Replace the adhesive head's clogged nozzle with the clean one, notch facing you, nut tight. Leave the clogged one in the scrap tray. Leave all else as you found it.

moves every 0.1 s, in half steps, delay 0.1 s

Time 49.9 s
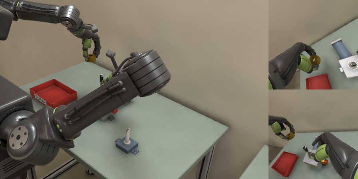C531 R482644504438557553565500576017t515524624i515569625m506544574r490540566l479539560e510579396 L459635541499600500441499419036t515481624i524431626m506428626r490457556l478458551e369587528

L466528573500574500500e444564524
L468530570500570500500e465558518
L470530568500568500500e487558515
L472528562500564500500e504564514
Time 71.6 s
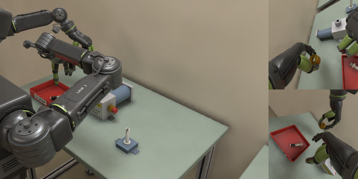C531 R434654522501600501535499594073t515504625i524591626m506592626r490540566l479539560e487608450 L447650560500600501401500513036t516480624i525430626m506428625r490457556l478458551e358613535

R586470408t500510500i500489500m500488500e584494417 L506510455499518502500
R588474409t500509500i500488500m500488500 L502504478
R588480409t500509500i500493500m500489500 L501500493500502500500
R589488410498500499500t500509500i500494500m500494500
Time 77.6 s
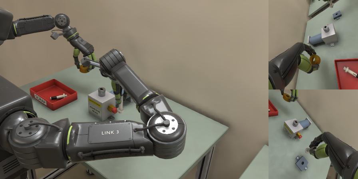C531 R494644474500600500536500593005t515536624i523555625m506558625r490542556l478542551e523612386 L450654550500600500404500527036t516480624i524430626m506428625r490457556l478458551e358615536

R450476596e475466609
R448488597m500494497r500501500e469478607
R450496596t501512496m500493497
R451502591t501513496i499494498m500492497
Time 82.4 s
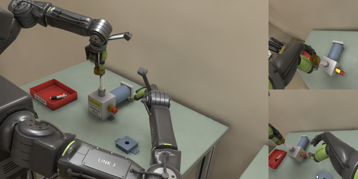C531 R508647478438557554566500575032t515523624i523570625m507570625r490540566l479539560e519630358 L472636512499600500532500405036t515480624i524430626m506428625r490457556l478458551e408581507

L496524499
hold
hold
hold
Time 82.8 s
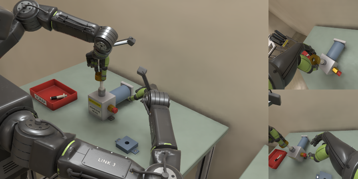C531 R508646479438557554566500575032t515523624i523570625m507570625r490540566l479539560e519630358 L473641511499600500539500408036t515480624i524430626m506428625r490457556l478458551e411583506

hold
hold
hold
R494498501 L495498503
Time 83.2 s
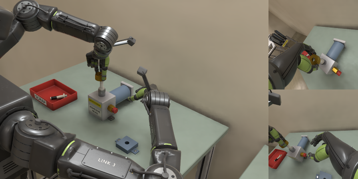C531 R508647478438557554566500575032t515523624i523570625m507570625r490540566l479539560e519630358 L473641511499600500539500408036t515480624i524430626m506428625r490457556l478458551e411583506

hold
hold
L496496499
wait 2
L497494500
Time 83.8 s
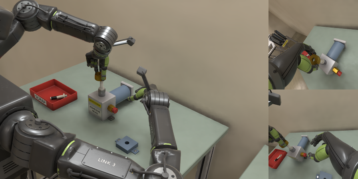C531 R508647479438557554566500575032t515523624i523570625m507570625r490540566l479539560e519630358 L473641511499600500539500408036t515480624i524430626m506428625r490457556l478458551e410583506

L500492500
L503492500
L504496501
L502500501
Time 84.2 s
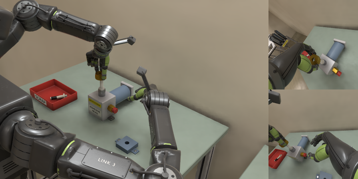C531 R508647479438557554566500575032t515523624i523570625m507570625r490540566l479539560e519630358 L473640512499600500539500408036t515480624i524430626m506428625r490457556l478458551e411583505

L499502502
R496498502 L497504500
L496506499
L496508499
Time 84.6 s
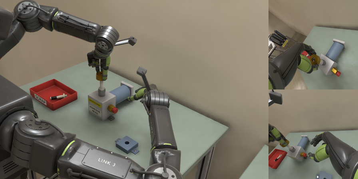C531 R508647479438557554566500575032t515523624i523570625m507570625r490540566l479539560e519630358 L474641512499600500539500408036t515480624i524430626m506428625r490457556l478458551e411583505

L497506500
L497502500
hold
hold
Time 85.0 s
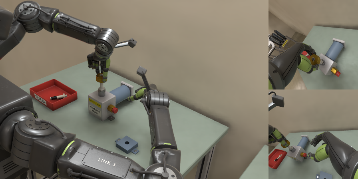C531 R508647479438557554566500575032t515523624i523570625m507570625r490540566l479539560e519630359 L474643512499600500539500408036t515480624i524430626m506428625r490457556l478458551e412584506

L496516499
L496536499
L497546500
L497544500
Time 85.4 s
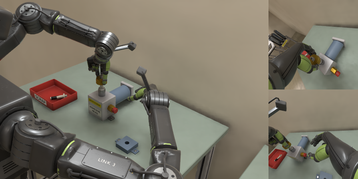C531 R508647479438557554566500575032t515523624i523570625m507570625r490540566l479539560e519630359 L474647512499600500539500408036t515480624i524430626m506428625r490457556l478458551e412586507

L496532499
L496516499
hold
L497508500
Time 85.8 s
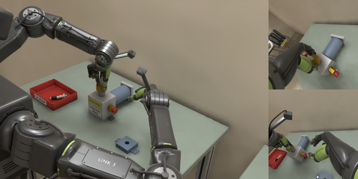C531 R508647479438557554566500575032t515523624i523570625m507570625r490540566l479539560e519630359 L474654512499600501539501408036t515480624i524430626m506428625r490457556l478458551e413589508

hold
hold
L497498500t502477495
L497490500e498490496
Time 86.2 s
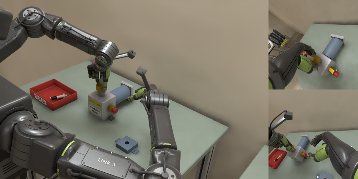C531 R508647479438557554566500575032t515523624i523570625m507570625r490540566l479539560e519630359 L474654512499600501539501408036t515481624i524430626m506428625r490457556l478458551e413590508

L496490502
L496492502
L496498502t502479495m499510497
L497502500
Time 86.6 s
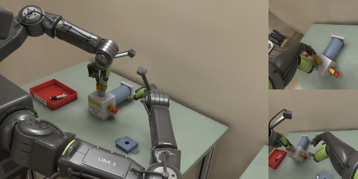C531 R508647479438557554566500575032t515523624i523570625m507570625r490540566l479539560e519630359 L474653512499600500539500408036t515480624i524430626m506428625r490457556l478458551e413588508

L496506499
L496508499t501480495m500509497
L497506500
hold
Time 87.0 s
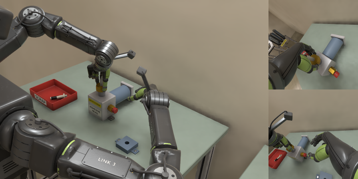C531 R508647479438557554566500575032t515523624i523570625m507570625r490540566l479539560e519630359 L474654512499600500539500408036t516480624i524430626m505428625r490457556l478458551e413589508

hold
L496496499498514499500t501478495m500509498
L497496500498536499500
L496498502500570500500
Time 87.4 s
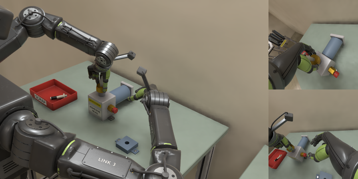C531 R508647479438557554566500575032t515523624i523570625m507570625r490540566l479539560e519630359 L474655512499600500536500407036t516480624i524430626m506428625r490457556l478458551e413589508

L496498502500600500500e433486546
L496498502499614502500t499479495
L496498502497618500500e410506558
L496498502497616500500
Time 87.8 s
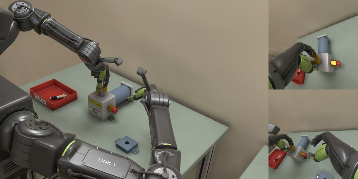C531 R508647479438557554566500575032t515523624i523570625m507570625r490540566l479539560e519630359 L474655512499600500470500405036t517481624i524430626m506429625r490457556l478458551e399587517

L496498502500612500500t497480495i499509498m500508498e418528549
L496498502500598500500e435524535
L496498502498586499500
L495498503497580500500
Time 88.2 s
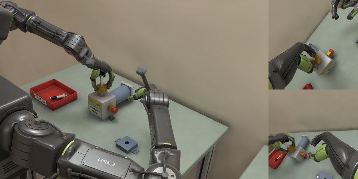C531 R508647479438557554566500575032t515523624i523570625m507570625r490540566l479539560e519630359 L474655511499600501410500457036t517481624i524430626m506429625r490457556l478458551e382591527

L495498503497576500500
L495498503499572502500i499509498e494536513
L496498505499574502500m500508498
L497498503499578502500t497480496
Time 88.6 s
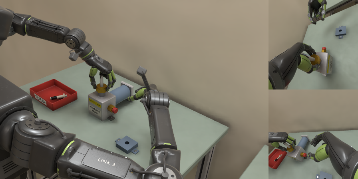C531 R508647479438557554566500575032t515523624i523570625m507570625r490540566l479539560e519630359 L473655511500600501401500513036t516480624i525430626m506428625r490457556l478458551e377600531

L496498502497586500500t497481496
L496498502499592502500e556546492
L496498502499602502500
L496498502499612502500e599524462
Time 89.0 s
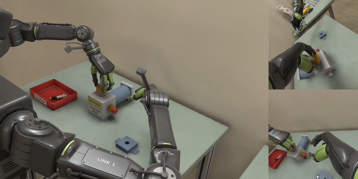C531 R508647479438557554566500575032t515523624i523570625m507570625r490540566l479539560e519630359 L473655511500600501428500569036t516480625i525430626m506428625r490457556l478458551e384611532

L496498502499618502500t497483496i499508498m500508498
L496498502499608502500
L496496499499564502500
L496496499502522501500t498483496
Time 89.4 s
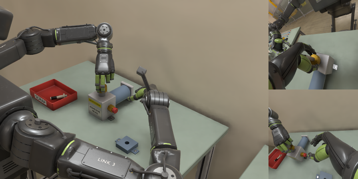C531 R508647479438557554566500575032t515523624i523570625m507570625r490540566l479539560e519630359 L472655512501600499502501600037t515480624i525430626m506427625r490457556l478458551e405615523

R494496501 Lt499481495i499508498
hold
L498498499t500486497i499506499m500506498
L500502500502494501500t500496500i500502500m500502500
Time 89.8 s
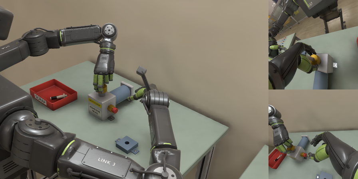C531 R508647479438557554566500575032t515523624i523570625m507570625r490540566l479539560e519630359 L472655512501600499512501599036t514480624i525430626m506428625r490457556l478458551e408615521

L503506503502478501500t500501500i500498500m500499500e489496507
L503506503502438501500t500503500i500496500m500497500
L502504504501402498500t500505500i499494500m500495500
L496500505501386498500t501506500i499492499m500494500r500502503l500500503e390486555
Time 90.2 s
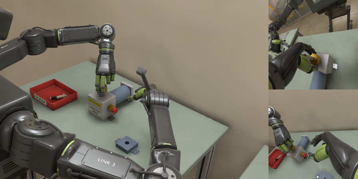C531 R508647478438557554566500575032t515523624i523570625m507570625r490540566l479539560e519630358 L473656512499600500490499599041t514482624i526427626m506426625r490457556l478458551e404615524

L495496503500386497500t501503500i498492499m500496500r500502506l501502505
L494496501498396496500t501500500i498496499m500499500r500502505l501503504
L496498499500406497500i499500500l501502504e438446509
L496498499500412497500i500502500r500500502l500501504
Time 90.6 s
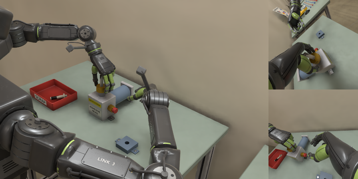C531 R508647479438557554566500575032t515523624i523570625m507570625r490540566l479539560e519630358 L473656513499600500421499561053t515487624i524418625m506420626r490460561l479460555e383610532

L496496499500422497500r500500502l500500503e477428487
L496498499498426499500i500502500r500500502
L496498499500428500500r500500502
L496498499500426500500r500500502e516456477
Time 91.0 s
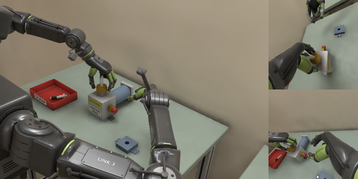C531 R508647479438557554566500575032t515523624i523570625m507570625r490540566l479539560e519630358 L473656513500600500400500504051t515486624i524420625m506421626r490460564l478461559e377595530

L497498497501424498500r500500502e526490488
L498498499500420497500e536512494
L498496499500408497500
L497498497500394500500
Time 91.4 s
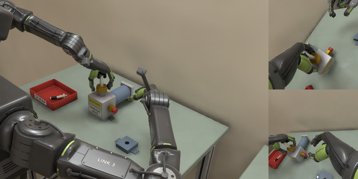C531 R508647479438557554566500575032t515523624i523570625m507570625r490540566l479539560e519630359 L473656512500600500413500450050t515486624i523421625m506421626r490460566l478461559e382591527

L498496496500386500500
L499498494501384498500e596488440
L498498496502384501500
L497498497500384500500e586514439
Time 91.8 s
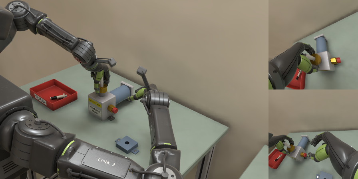C531 R508647479438557554566500575032t515523624i523570625m507570625r490540566l479539560e519630359 L473656512501600500478500403050t515486624i523421625m506421626r490460566l478461559e400587517

L498500496500384500500
L499498494500384500500e572570466
L498500493497384500500e563562464
L496504499499396502500e550522448
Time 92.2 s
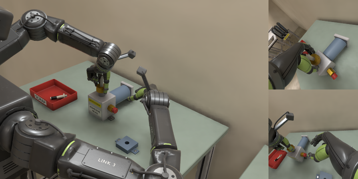C531 R508646479438557554566500575032t515523624i523570625m507570625r490540566l479539560e519630359 L474656511501600501560500420050t515486624i523421625m506421626r490460566l478461559e417595507

L498498499500438500500
L498494496
hold
hold
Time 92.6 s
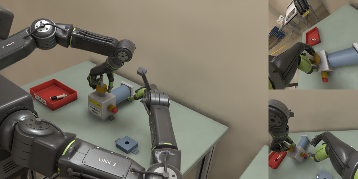C531 R508647479438557554566500575032t515523624i523570625m507570625r490540566l479539560e519630359 L474656511500600500591500459050t515486624i523421625m506421626r490460566l478461559e423598501

Lt500493500i500507500m500505500
L497500500t500490500i500510500
L497500500500504500500t500495500i500504500m500505500
L497498500500506500500t500501500i500498500m500505500
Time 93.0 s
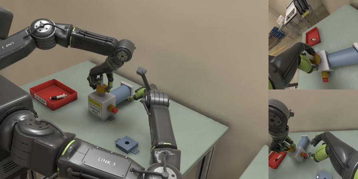C531 R508647479438557554566500575032t515523624i523570625m507570625r490540566l479539560e519630359 L473656511500600500591500458041t515480625i524425625m506424626r490460566l478461559e423598501

L497498500500512500500t500499500i500501500m500501500
L496500499500526500500t501483496i499510498m500507497r500500498l500500499e491504514
L494500501500560500500t503467489i498518496m500515494r500500497l501500497e474510538
L496498502498594499500t503467489i498519496m500516494r500500497
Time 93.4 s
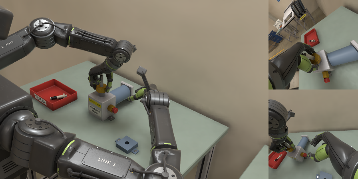C531 R508647479438557554566500575032t515523624i523570625m507570625r490540566l479539560e519630359 L473656511500600500586501448038t515479624i524425625m506427625r490460566l478461559e422598503

L496496505498610499500t502469490i499518496m500514495r500500497l501499497e447460539
L496496505500614500500t503466488i498520495m500516494r500500497
L496498505500614500500t504464486m499516494r500500497l500500498
L496498505500614500500t504466488i498518496m499515495r500500497l500500498
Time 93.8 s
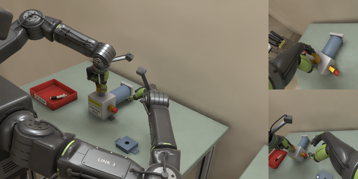C531 R508646479438557554566500575032t515523624i523570625m507570625r490540566l479539560e519630359 L473656511500600500525500403036t514478624i524426625m506428625r490460562l479460555e410592512

L498498506500612500500t504469489i499516496m500513495l500500498
L498498506499612502500t504471491i499515497m500512496r500499497l500499498
L497498503499608502500t503474492i498514497m500510497l500499498e415524549
L497498503500604500500t502476493i498512497m500509497
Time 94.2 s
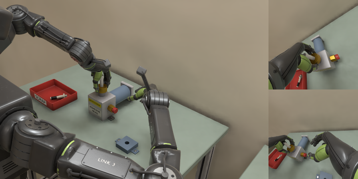C531 R508647479438557554566500575032t515523624i523570625m507570625r490540566l479539560e519630359 L473657512500600500443500418036t515478624i524426625m506428625r490460558l479460553e391594525

L499498502498596499500t501478494r499499499l500499499
L499498502497586500500
L499498502497580500500t501476493i499514497m500510497r500498499
L499498502497578500500t502474492i499515497m500511496e488534511
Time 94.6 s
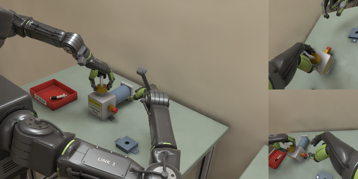C531 R508647479438557554566500575032t515523624i523570625m507570625r490540566l479539560e519630358 L473657512500600500403500477036t516478624i523426625m506428625r490459557l478458551e378601531

L499498502498576499500t502472492i499516497m500512497e503528505
L497498500500576500500t502472491m500512496
L498498499500582500500r499499500
L498498499499588502500t501476493i498515497m500511497
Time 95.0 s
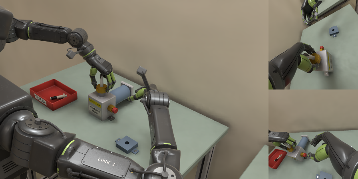C531 R508647479438557554566500575032t515523624i523570625m507570625r490540566l479539560e519630358 L473657512500600500406500533036t516478624i524425625m506428625r490457556l478458551e378608533

L497498497500598500500t501480495i498512498m500508498
L497498497500606500500t501482496i498511498e589518467
L497498497502612501500m500508498
L495498496502616501500t502482496
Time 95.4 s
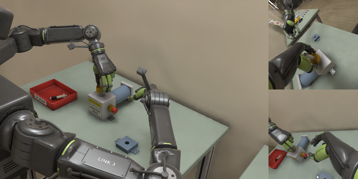C531 R508647479438557554566500575032t515523624i523570625m507570625r490540566l479539560e519630358 L473657512500600499451501587037t515478624i524425625m506428625r490457556l478458551e392616530

L494498498500590500500t502481495
L493498499502544501500t502477494i499512498m500509497
Lt502474492i499513497m500509497
Lt503471491i499514496m500510496
